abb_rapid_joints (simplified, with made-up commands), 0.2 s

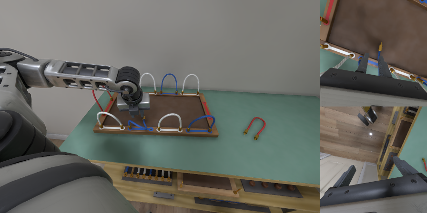R joints -3 135 6 132 -53 63 -110, 301 -291 1054, 0 0 -100, 56 83 0, 110. L joints 91 81 -100 134 -114 85 96, 350 341 932, 22 21 -95, 66 -75 -1, 28. Torso joints 418. Base. Head 35 41. Camera 108 49 1299, 61 44 -66, 58 -81 0
T_ROB_R: MoveAbsJ [-2.5,134.7,5.6,131.9,-52.8,63.3,-109.5], v10, fine, tool0;
T_ROB_R: g_MoveTo 110.0;
T_ROB_L: MoveAbsJ [90.6,81.1,-100.5,133.6,-114.5,84.9,96.4], v10, fine, tool0;
T_ROB_L: g_MoveTo 28.1;
Set_torso [418.1];
Set_base [0.0,0.0,0.0];
Set_head [35.5,41.4];

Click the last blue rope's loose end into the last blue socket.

T_ROB_L: MoveAbsJ [90.0,80.6,-100.8,135.3,-117.8,85.5,99.5], v40, fine, tool0;
